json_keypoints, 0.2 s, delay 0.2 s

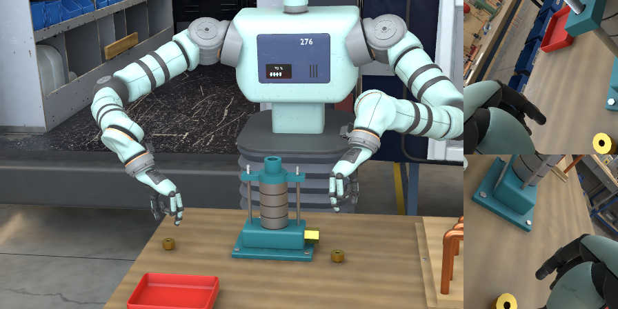R 535 -230 73, -1 0 -100, 42 91 0, 25, tips 13 14 104, 13 65 105, 5 36 62. L 546 150 126, 10 5 -99, -83 55 -5, 26, tips 13 -13 104, 13 -65 105, 5 -37 62. Base. Camera 1831 192 673, -93 -20 -32, -19 98 -4
{"right": {"points": [535.5, -230.6, 193.0, 525.3, -250.5, 73.1, 543.9, -209.9, 73.0], "thumb": [12.7, 13.6, 104.1], "index": [12.8, 65.4, 105.1], "middle": [5.3, 36.5, 62.4]}, "left": {"points": [534.5, 143.9, 245.6, 527.2, 163.1, 125.2, 565.4, 137.8, 127.6], "thumb": [12.7, -12.5, 104.4], "index": [13.1, -65.5, 105.1], "middle": [5.3, -36.5, 62.3]}, "base": [0.0, 0.0, 0.000]}

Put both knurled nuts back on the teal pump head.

{"right": {"points": [534.9, -234.4, 172.3, 525.0, -255.0, 52.4, 543.7, -214.4, 52.2], "thumb": [12.7, 13.9, 104.2], "index": [12.8, 65.5, 105.1], "middle": [5.5, 36.5, 62.7]}, "left": {"points": [547.6, 139.0, 214.2, 527.8, 148.3, 94.0, 571.2, 133.6, 94.4], "thumb": [12.8, -12.2, 104.4], "index": [13.2, -65.3, 105.1], "middle": [5.0, -36.5, 62.6]}, "base": [0.2, 0.0, 0.000]}
